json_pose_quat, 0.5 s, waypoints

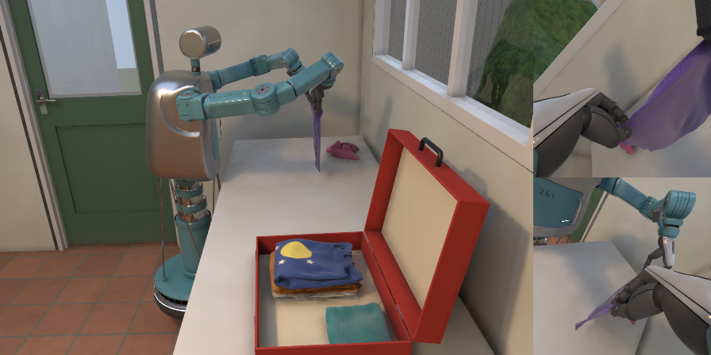R 576 -163 316, 0 0 -100, -19 98 0, 0, tips 15 39 126, 23 49 125, 5 51 126. L 591 55 301, 0 0 -100, -100 6 0, 2, tips 15 -41 122, 21 -58 125, 5 -59 125. Base. Camera 309 -1892 749, 3 92 -38, 100 -5 -5
{"right": {"position": [0.576, -0.163, 0.316], "rotation": [0.001, 0.098, -0.995, -0.001], "gripper": 0.000, "thumb": [0.015, 0.039, 0.126], "index": [0.023, 0.049, 0.125], "middle": [0.005, 0.051, 0.126]}, "left": {"position": [0.591, 0.055, 0.301], "rotation": [0.001, -0.685, 0.729, 0.000], "gripper": 0.002, "thumb": [0.015, -0.041, 0.122], "index": [0.021, -0.058, 0.125], "middle": [0.005, -0.059, 0.125]}, "base": [0.000, 0.000, 0.000]}

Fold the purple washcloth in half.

{"right": {"position": [0.581, -0.170, 0.320], "rotation": [0.000, 0.105, -0.994, 0.002], "thumb": [0.018, 0.067, 0.114], "index": [0.019, 0.033, 0.118], "middle": [0.005, 0.043, 0.121]}, "left": {"position": [0.590, 0.051, 0.305], "rotation": [0.001, -0.691, 0.723, 0.000], "gripper": 0.000, "thumb": [0.018, -0.057, 0.115], "index": [0.020, -0.044, 0.119], "middle": [0.005, -0.051, 0.122]}}
